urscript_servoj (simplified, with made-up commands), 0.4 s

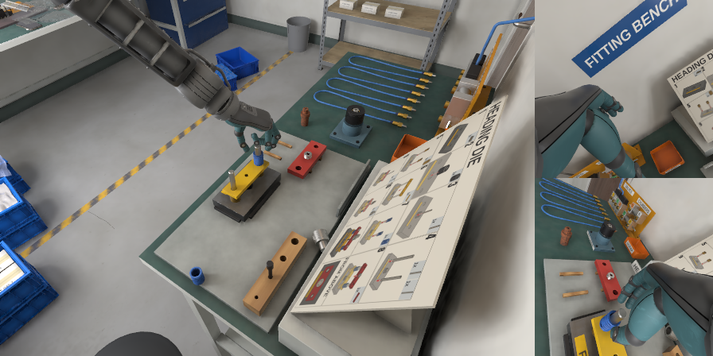R joints 50 94 -121 123 -61 -9 107, 211 -340 138, 1 0 -100, 71 70 1, 37, tips 15 21 124, 24 73 125, 6 73 125, -10 41 66. L joints 92 16 -85 112 57 -98 92, 456 -57 497, 0 0 -100, -100 0 0, 96, tips 15 12 123, 21 -106 124, 4 -106 125, -13 -107 122. Torso joints 625. Camera 571 -803 658, -39 55 -74, 83 56 -3
right: servoj([0.8725, 1.6330, -2.1062, 2.1471, -1.0688, -0.1554, 1.8708])
right: rq_move(157)
right: set_thumb([0.015, 0.021, 0.124])
right: set_index([0.024, 0.073, 0.125])
right: set_middle([0.006, 0.073, 0.125])
right: set_ring([-0.010, 0.041, 0.066])
left: servoj([1.6014, 0.2827, -1.4797, 1.9594, 0.9887, -1.7019, 1.6110])
left: rq_move(0)
left: set_thumb([0.015, 0.012, 0.123])
left: set_index([0.021, -0.106, 0.124])
left: set_middle([0.004, -0.106, 0.125])
left: set_ring([-0.013, -0.107, 0.122])
set_torso([0.625])

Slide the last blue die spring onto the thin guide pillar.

right: servoj([1.1589, 1.8204, -2.2676, 2.1691, -1.0764, 0.0364, 1.8500])
right: rq_move(156)
right: set_middle([0.006, 0.072, 0.125])
